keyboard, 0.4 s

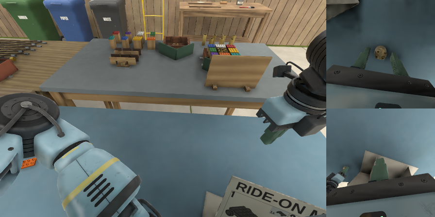R 252 295 187, 0 100 0, 98 0 20, 0. L -22 528 -1, 0 100 0, -83 0 -56, 54. Base. Head -7 46. Camera 1296, 0 72 70, 100 0 0

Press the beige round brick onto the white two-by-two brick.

L> f8
